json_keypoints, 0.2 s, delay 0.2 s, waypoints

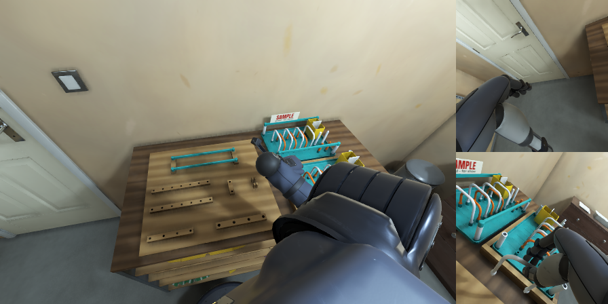R 276 -497 161, 7 -20 -98, -28 -94 17, 5, tips 15 37 125, 23 57 126, 7 57 126, -9 37 63, -21 40 57. L 392 318 430, 0 0 -100, -100 0 0, 96, tips 15 12 123, 21 -106 124, 4 -106 125, -13 -107 122, -28 -104 102. Base. Head -41 49. Camera 109 -51 759, 50 -44 -75, -66 -75 0
{"right": {"points": [268.2, -472.7, 278.1, 279.6, -484.7, 158.6, 272.5, -508.8, 163.1], "thumb": [15.2, 36.6, 124.8], "index": [23.4, 57.2, 125.9], "middle": [6.6, 57.0, 125.8], "ring": [-9.4, 37.5, 63.4], "little": [-21.3, 39.6, 56.6]}, "left": {"points": [392.2, 317.6, 549.5, 334.2, 317.5, 429.5, 450.2, 317.5, 429.5], "thumb": [15.0, 12.0, 123.1], "index": [21.1, -105.7, 124.2], "middle": [4.0, -106.2, 125.3], "ring": [-12.6, -106.9, 121.6], "little": [-28.2, -104.4, 102.2]}, "base": [0.0, 0.0, 0.000], "head": [-0.722, 0.850]}

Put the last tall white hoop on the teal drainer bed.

{"right": {"points": [220.6, -543.6, 275.7, 226.8, -559.7, 156.5, 217.1, -576.8, 160.0], "thumb": [14.8, 39.8, 124.5], "index": [23.5, 55.4, 125.2], "middle": [6.5, 55.7, 125.3], "ring": [-9.6, 39.0, 63.3], "little": [-20.7, 39.6, 57.4]}, "left": {"points": [392.1, 317.4, 549.0, 334.1, 317.3, 429.0, 450.1, 317.4, 429.0]}, "base": [0.0, -0.2, 0.000], "head": [-0.716, 0.850]}
